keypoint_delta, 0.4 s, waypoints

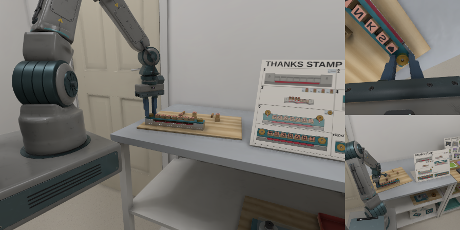R -91 221 808, 0 100 0, -79 0 -61, 24. Base. Camera 276, 0 27 96, 100 0 0

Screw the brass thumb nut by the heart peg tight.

R500500500508500513491500487 B500500500
